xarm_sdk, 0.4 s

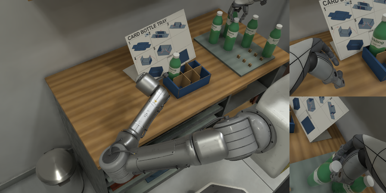R 718 -516 226, 0 0 -100, 79 61 0, 26, tips 14 25 134, 25 68 136, 6 67 136, -11 44 71. L 609 145 141, -1 -42 -91, -100 3 0, 6, tips 17 -35 122, 18 -66 123, 7 -47 80, -11 -43 71. Base. Camera -117 688 1115, 54 -37 -75, -56 -83 1
right.set_servo_cartesian([717.7, -516.4, 226.3, -179.8, -0.1, 127.9])
right.set_gripper_position(210)
right.move_thumb(14.4, 25.2, 134.4)
right.move_index(25.4, 67.5, 135.7)
right.move_middle(6.4, 66.7, 136.0)
right.move_ring(-10.5, 43.7, 71.1)
left.set_servo_cartesian([609.0, 144.7, 141.1, -179.9, -25.1, -91.7])
left.set_gripper_position(49)
left.move_thumb(17.0, -34.7, 122.4)
left.move_index(18.4, -66.5, 123.3)
left.move_middle(6.8, -47.1, 80.1)
left.move_ring(-10.7, -43.5, 71.5)
base.move(0.0, 0.0, 0.0)

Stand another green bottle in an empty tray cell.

right.set_servo_cartesian([717.8, -516.4, 234.7, -179.8, -0.1, 127.9])
right.set_gripper_position(70)
right.move_thumb(16.1, 45.0, 129.3)
right.move_index(24.0, 56.7, 132.3)
right.move_middle(6.4, 58.1, 131.2)
right.move_ring(-10.5, 43.7, 65.6)
left.set_servo_cartesian([609.0, 144.5, 141.1, -179.9, -25.1, -91.8])
left.move_thumb(16.9, -35.1, 122.3)
left.move_index(18.3, -66.6, 123.3)
left.move_middle(6.6, -47.2, 79.9)
left.move_ring(-10.6, -43.3, 70.7)
base.move(0.0, -0.1, 0.0)
